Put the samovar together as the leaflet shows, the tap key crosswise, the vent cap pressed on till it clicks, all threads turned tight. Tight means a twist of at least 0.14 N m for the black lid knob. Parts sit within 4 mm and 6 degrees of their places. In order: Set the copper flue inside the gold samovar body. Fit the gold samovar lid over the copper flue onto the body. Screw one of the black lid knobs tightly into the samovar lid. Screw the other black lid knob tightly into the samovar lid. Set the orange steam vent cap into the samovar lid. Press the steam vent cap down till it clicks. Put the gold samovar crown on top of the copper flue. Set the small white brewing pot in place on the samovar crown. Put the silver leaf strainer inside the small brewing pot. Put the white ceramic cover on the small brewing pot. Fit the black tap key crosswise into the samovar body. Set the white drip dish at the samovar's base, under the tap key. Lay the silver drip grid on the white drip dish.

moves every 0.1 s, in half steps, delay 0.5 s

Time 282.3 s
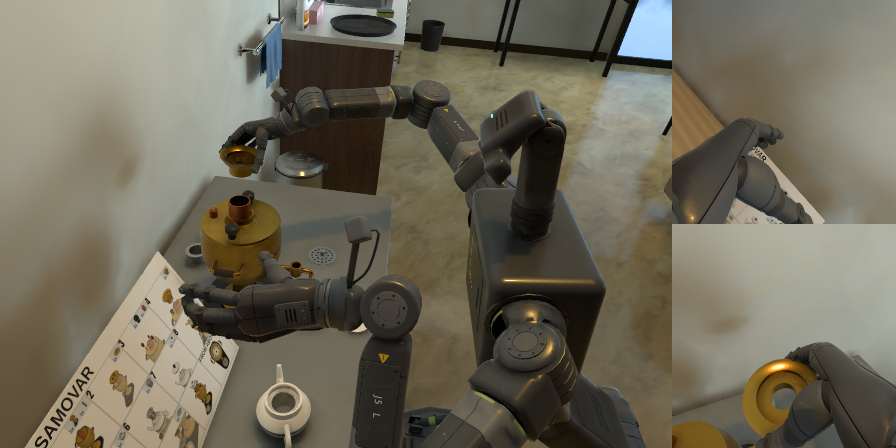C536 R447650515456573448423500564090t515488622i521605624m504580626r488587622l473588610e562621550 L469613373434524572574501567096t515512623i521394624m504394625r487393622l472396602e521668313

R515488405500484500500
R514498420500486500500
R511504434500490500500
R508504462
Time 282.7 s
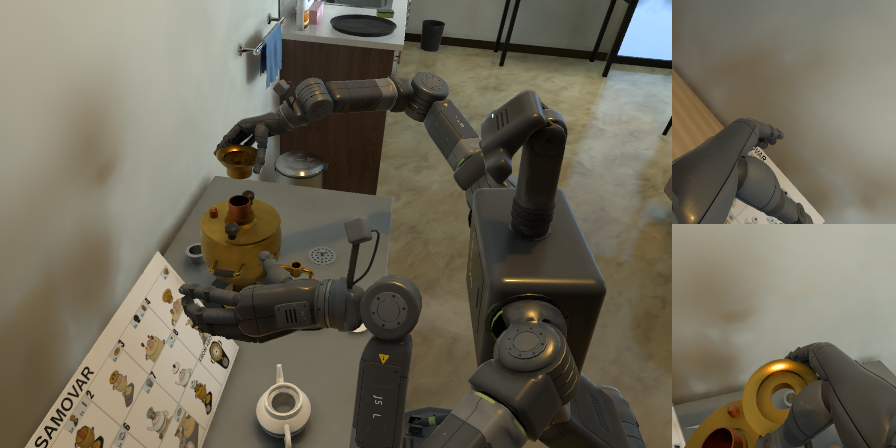C536 R450641496463573443416500554089t516489622i521605624m504580626r488587622l473588609e558616546 L469613373434524572574501567096t515512623i521394624m504394625r487393622l472396602e521668313

R505500483
hold
hold
hold
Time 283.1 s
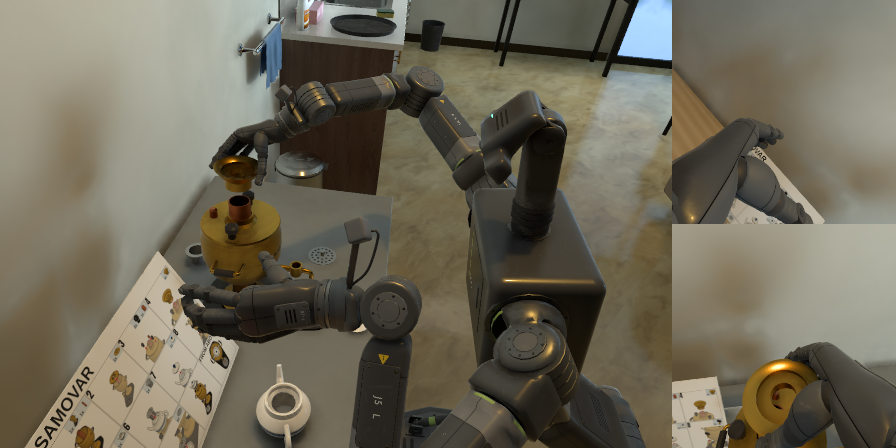C536 R453639478469573439411500546089t516489622i521605624m504580626r488587622l473588609e553613542 L469613373434524572574501567096t515512623i521394624m504394625r487393622l472396602e521668313

hold
R502498502
R501498504
hold
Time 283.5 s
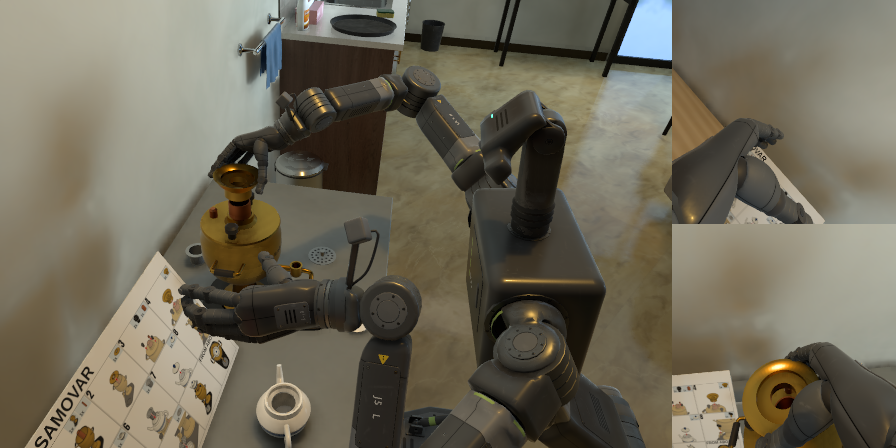C536 R453640475470573439410500544089t516489622i521605624m504580626r488587622l473588609e552612542 L469613373434524572574501567096t515512623i521394624m504394625r487393622l472396602e521668313

R502498502
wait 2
R502510500499500496500
R500522500498500492500
R500528500
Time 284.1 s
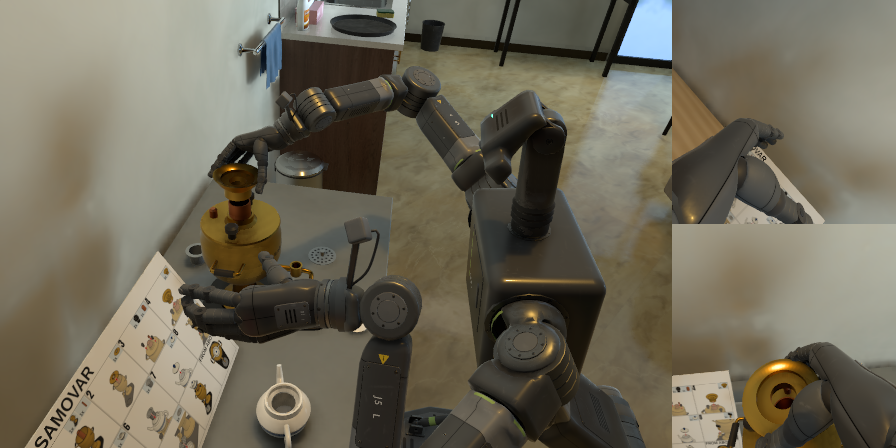C536 R453640475470573439410500544089t516489622i521605624m504580626r488587622l473588609e552613542 L469613373434524572574501567096t515512623i521394624m504394625r487393622l472396602e521668313

R500522500
R502516500
R504512499
hold
hold
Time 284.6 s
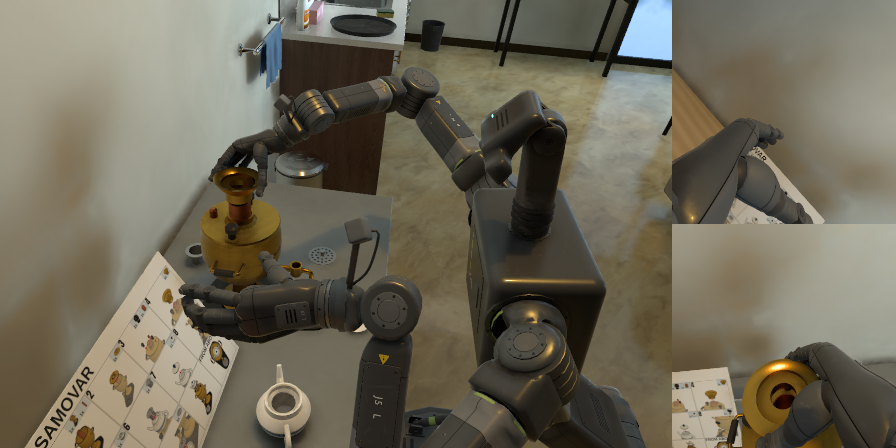C536 R453644475472574438410503544089t516489622i521605624m504580626r488587622l473588609e551614542 L469613373434524572574501567096t515512623i521394624m504394625r487393622l472396602e521668313

R502498500
hold
hold
R502504500
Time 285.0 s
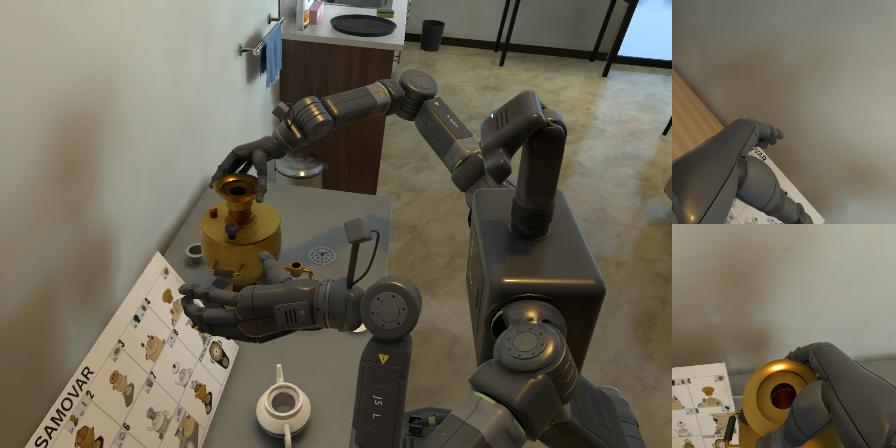C536 R453647475472574438410503544089t516489622i521605624m504580626r488587622l473588609e551615542 L469613373434524572574501567096t515512623i521394624m504394625r487393622l472396602e521668313

R502510500
R502516500
R502514502e500500500
hold
R502502500t498504501i499491503m501495499l500501500
Rt499501500i500497501m500498500
